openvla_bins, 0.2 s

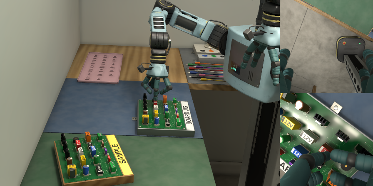R 62 16 1651, -5 99 14, -59 -14 79, 0, tips 1 1 132, 19 13 106, -19 13 105, -19 -13 106. L 341 -58 1159, -5 91 41, -44 -38 81, 112, tips 19 66 131, 19 -66 131, -19 -66 131, -19 66 131. Base. Camera 755, 5 -91 -40

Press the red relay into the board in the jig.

128 128 128 128 128 128 0 128 128 128 128 128 128 128 128 128 128 128 128 128 128 128 128 128 128 255 128 128 128 128 128 128 128 128 128 128 128 128 128 128 128
